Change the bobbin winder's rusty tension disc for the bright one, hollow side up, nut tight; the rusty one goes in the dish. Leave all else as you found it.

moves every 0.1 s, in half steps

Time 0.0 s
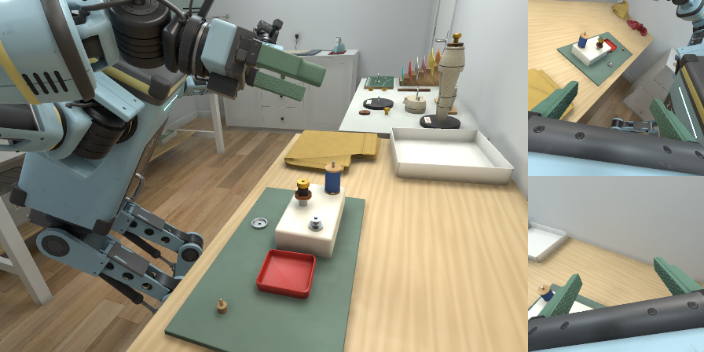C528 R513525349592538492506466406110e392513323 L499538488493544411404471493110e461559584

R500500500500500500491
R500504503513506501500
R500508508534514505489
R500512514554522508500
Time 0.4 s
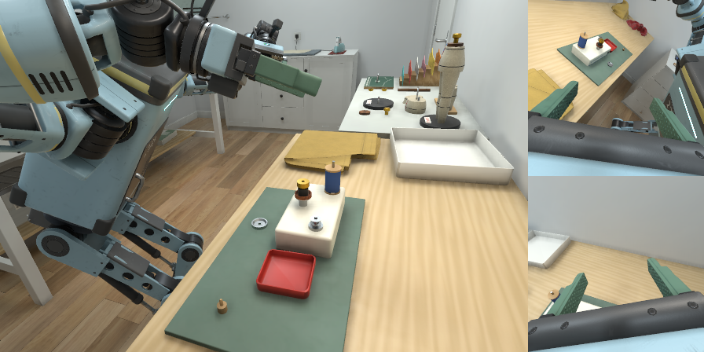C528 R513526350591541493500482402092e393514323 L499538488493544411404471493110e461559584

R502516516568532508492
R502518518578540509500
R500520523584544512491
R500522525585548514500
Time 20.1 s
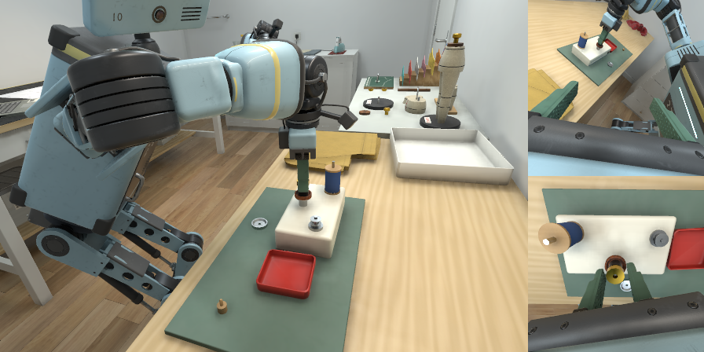C528 R515582388500600500476500403033e460522334 L499538488493544411404471493110e461559584

R499500501501614501500
R500500500501614501500
R500500500500614500500e499494501
R500500500500616500500
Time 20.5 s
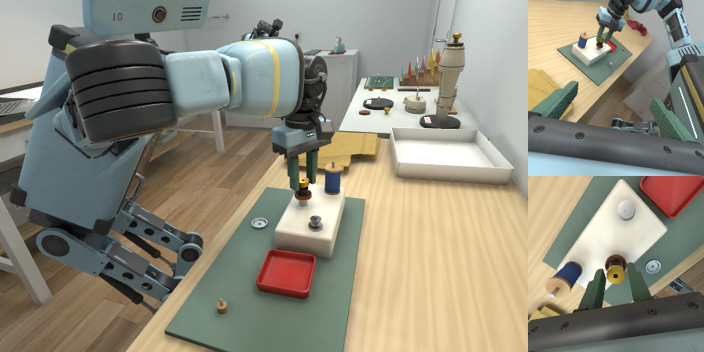C528 R515582388500600500411500455033e460519335 L499538488493544411404471493110e461559584

R500500500501616501500
R500498500501616501500
R500500500500614500500
R500500500500614500500e497490503
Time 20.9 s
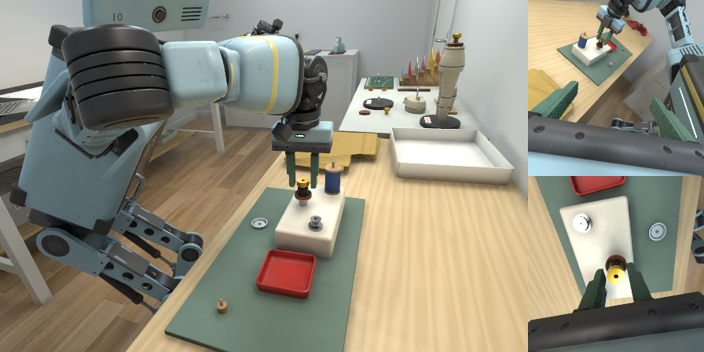C528 R515582388500600500408500540033e459516336 L499538488493544411404471493110e461559584

R500500500501614501500
R500500500501614501500
R500500500500614500500
R500500500500616500500e499490504
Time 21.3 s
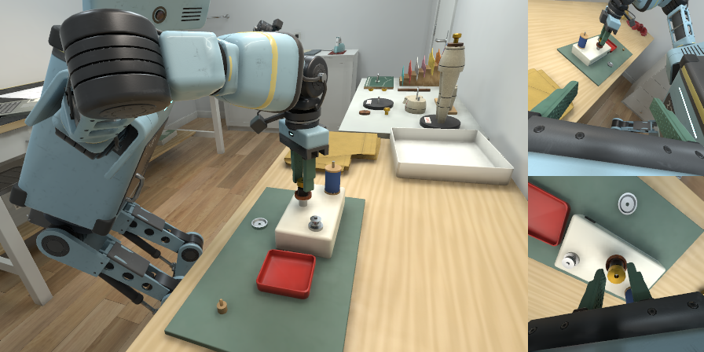C528 R515582388500600500471500596033e459513337 L499538488493544411404471493110e461559584

R500500500501614499500
R500500500503614500500
R500500500501614501500
R501500501501616501500
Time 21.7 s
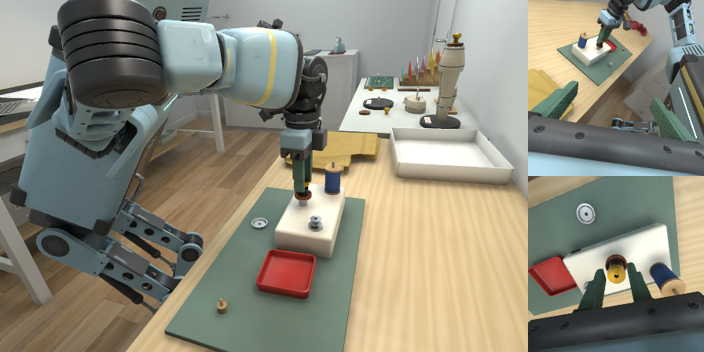C528 R515582388500600500554500584033e458510338 L499538488493544411404471493110e461559584

R500500500500614500500
R500500500500614500500
R499500501501614501500e497482511
R500498500501616501500
